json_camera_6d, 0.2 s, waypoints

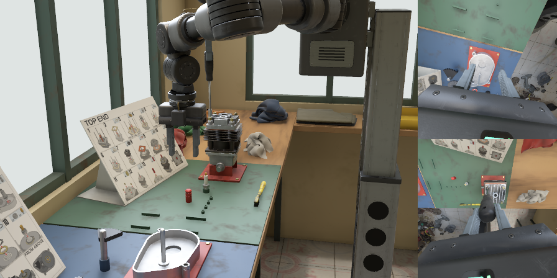R 1 -282 1657, 4 96 27, -1 -27 96, 32. L -64 30 1232, 1 96 29, 97 5 -22, 52. Base. Camera 1435, -1 -96 -28
{"right": {"position": [0.001, -0.282, 1.657], "rotation": [-0.999, 0.043, 0.005, -0.007, -0.270, 0.963], "gripper": 0.032}, "left": {"position": [-0.064, 0.030, 1.232], "rotation": [0.226, -0.281, 0.933, 0.974, 0.052, -0.221], "gripper": 0.052}, "base": [0.000, 0.000, 0.000]}

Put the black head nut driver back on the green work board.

{"right": {"position": [0.001, -0.291, 1.654], "rotation": [-0.999, 0.036, 0.017, 0.007, -0.271, 0.963], "gripper": 0.000}, "left": {"position": [-0.055, 0.023, 1.247], "rotation": [0.226, -0.281, 0.933, 0.974, 0.053, -0.220], "gripper": 0.055}, "base": [0.000, 0.000, 0.001]}
